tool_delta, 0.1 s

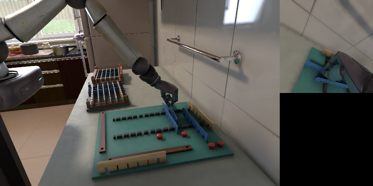R 120 389 742, 9 100 0, 99 -9 -8, 0, tips 15 40 124, 16 54 126, 6 43 69, -9 40 62, -20 38 57. Base. Camera 437, -3 40 92, 100 6 0

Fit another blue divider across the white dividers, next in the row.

R500501483t501509497i501491497m500500500r500500499l501500500
